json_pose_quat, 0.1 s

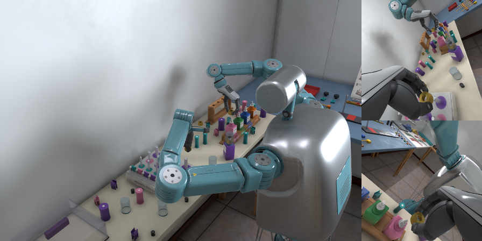R 477 -235 983, 0 1 -100, -100 4 0, 20, tips 14 29 124, 24 63 125, 6 63 125. L 461 153 992, 0 0 -100, -61 80 0, 19, tips 16 -28 124, 24 -63 125, 6 -62 125. Base. Camera -220 1065 1784, 53 -68 -50, -79 -61 -2
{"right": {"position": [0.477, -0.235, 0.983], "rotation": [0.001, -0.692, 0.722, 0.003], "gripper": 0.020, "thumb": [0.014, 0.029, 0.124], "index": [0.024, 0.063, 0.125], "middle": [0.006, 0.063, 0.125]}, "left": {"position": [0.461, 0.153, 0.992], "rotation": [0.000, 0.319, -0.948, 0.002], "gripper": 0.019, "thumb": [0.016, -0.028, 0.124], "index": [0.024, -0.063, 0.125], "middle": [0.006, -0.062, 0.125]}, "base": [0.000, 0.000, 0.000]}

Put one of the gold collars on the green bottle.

{"right": {"position": [0.476, -0.234, 0.983], "gripper": 0.005, "thumb": [0.016, 0.050, 0.117], "index": [0.022, 0.052, 0.122], "middle": [0.006, 0.054, 0.122]}, "left": {"position": [0.461, 0.154, 0.992], "gripper": 0.004, "thumb": [0.018, -0.050, 0.117], "index": [0.022, -0.051, 0.121], "middle": [0.005, -0.052, 0.121]}, "base": [-0.001, -0.042, -0.001]}
